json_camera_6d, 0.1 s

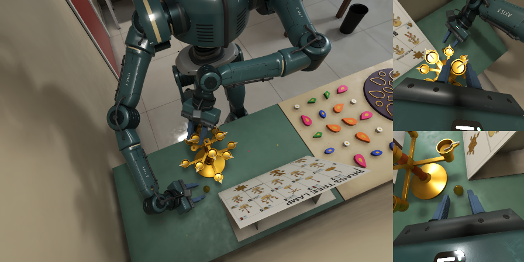R 9 238 837, 69 0 72, 45 78 -44, 43. L -3 24 703, -17 81 55, -88 -38 28, 32. Base. Camera 913, -9 -44 -89
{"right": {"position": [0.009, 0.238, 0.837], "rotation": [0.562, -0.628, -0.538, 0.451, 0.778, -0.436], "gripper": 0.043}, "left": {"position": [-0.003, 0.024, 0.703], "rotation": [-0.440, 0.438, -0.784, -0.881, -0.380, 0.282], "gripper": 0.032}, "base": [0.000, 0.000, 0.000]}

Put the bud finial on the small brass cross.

{"right": {"position": [0.009, 0.238, 0.838], "rotation": [0.562, -0.628, -0.539, 0.452, 0.778, -0.436], "gripper": 0.043}, "left": {"position": [-0.006, 0.027, 0.709], "rotation": [-0.439, 0.437, -0.785, -0.881, -0.381, 0.281], "gripper": 0.001}, "base": [0.000, 0.000, 0.000]}
